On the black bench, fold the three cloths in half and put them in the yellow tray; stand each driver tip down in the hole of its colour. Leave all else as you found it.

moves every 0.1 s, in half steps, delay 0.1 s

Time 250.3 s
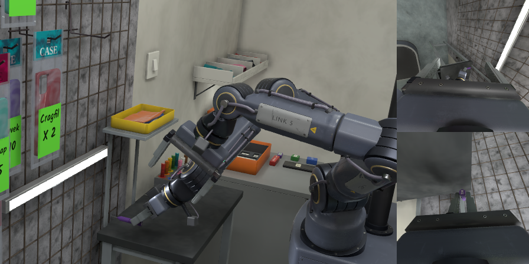C516 R475665590433570523461493408014e562573610 L499608521455587521418450528110e594563470

R529470523477526508500
R531472529477524508500
R533474534476526509500
R533478536476526509500
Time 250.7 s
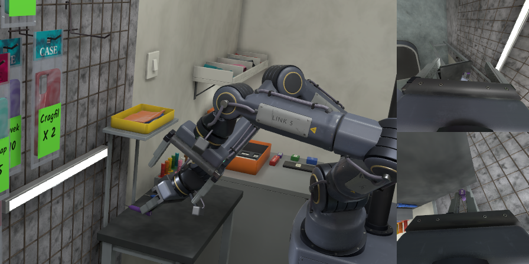C516 R481659595433570523445474420014e566564612 L499608521455587521418450528110e594563470

R532480539477524508500e517468524
R529480537477524508500
R525482537477526507500
R522482535475526507500
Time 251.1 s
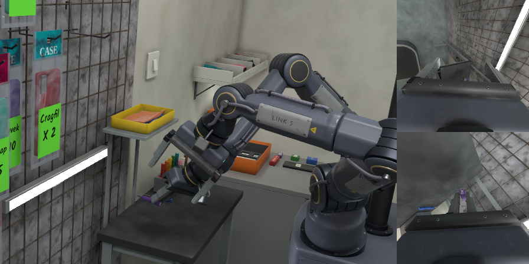C516 R487655603433570523434457438014e571556617 L499608521455587521418450528110e594563470

R522480535476526509500
R522480535477524508500
R520482536477524508500
R521482538477526508500
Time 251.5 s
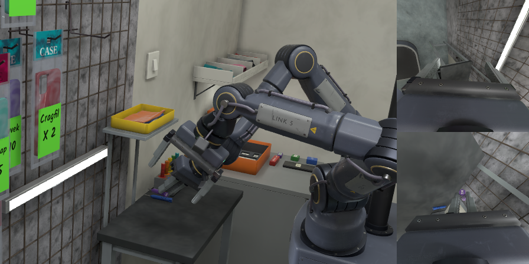C516 R491651611433571523427444461014e574550622 L499608521455587521418450528110e594563470

R521482538477526508500
R522482540476526509500
R521484538476524509500
R521484538477524508500
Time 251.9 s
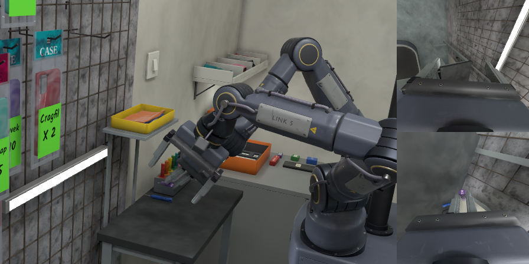C516 R495648618433571523426435483014e578546628 L499608521455587521418450528110e594563470

R520486540477526508500
R520486540476526509500
R519486538477526508500
R519488538477524508500
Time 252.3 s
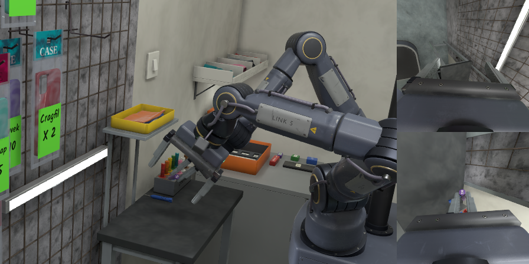C516 R499645627433571523430430513014e582542634 L499608521455587521418450528110e594563470

R519490538476524509500
R517492537477524508500
R517492537477526508500
R514492535477526508500
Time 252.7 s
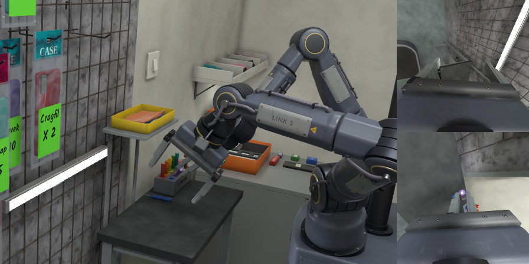C516 R503643635433571523439430538014e586540641 L499608521455587521418450528110e594563470

R514494535476524509500
R512496536476524509500
R510494537477524508500
R508496535477524508500
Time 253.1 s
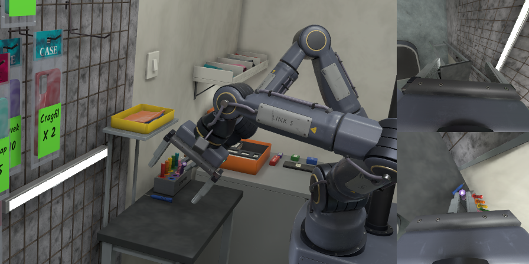C516 R505642643433571523453436560014e589539648 L499608521455587521418450528110e594563470

R506496536476526509500
R502496537476526509500
R501494539476526509500
R500494537477524508500
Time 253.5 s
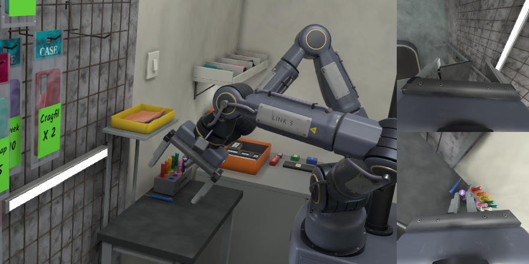C516 R505641651433571523471446579014e591539654 L499608521455587521418450528110e594563470

R500496537477524508500
R498498538477524508500
R496498538476524509500
R496496537476524509500
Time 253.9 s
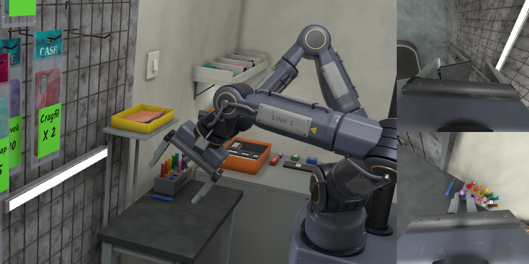C516 R504641659433571523489460591014e593540660 L499608521455587521418450528110e594563470

R496496537477526508500
R494498537477526508500
R494498539476524509500
R492502540476524509500
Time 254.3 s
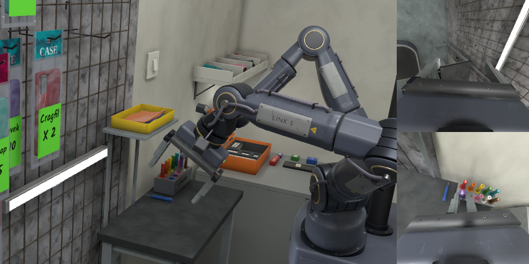C516 R502640667433571523509477597014e594541665 L499608521455587521418450528110e594563470

R490504538477524508500
R489508534481522505500e491512511
R491510527483518505500e490512507
R493510521487514504500
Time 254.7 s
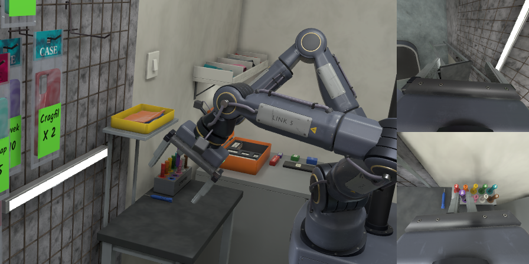C516 R500642675434571523527494596014e593544670 L499608521455587521418450528110e594563470

R496506516492510502500
R498502507496504501500
hold
hold
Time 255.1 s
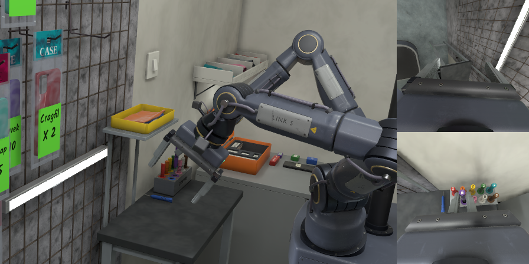C516 R498643677434572523533500595014e592545671 L499608521455587521418450528110e594563470

hold
R504502501499500498500
R506506500499500496500
R504508501499500496500
R502508501
